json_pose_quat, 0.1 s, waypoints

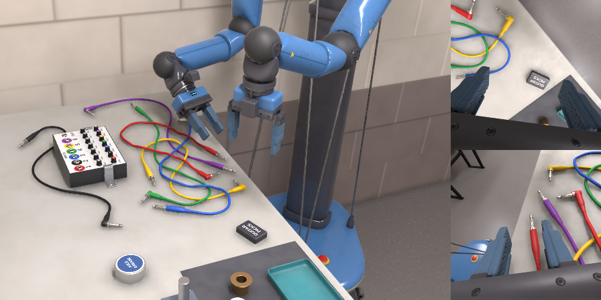R 443 -114 59, 22 79 -57, 96 -27 0, 43. L 624 94 186, 0 0 -100, 0 100 0, 94. Camera 1691 582 858, -76 -40 -51, -49 87 5
{"right": {"position": [0.443, -0.114, 0.059], "rotation": [0.281, -0.705, -0.537, -0.369], "gripper": 0.043}, "left": {"position": [0.624, 0.094, 0.186], "rotation": [0.000, 0.000, -1.000, 0.000], "gripper": 0.094}}

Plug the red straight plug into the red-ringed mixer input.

{"right": {"position": [0.446, -0.112, 0.055], "rotation": [0.278, -0.703, -0.542, -0.368], "gripper": 0.024}}
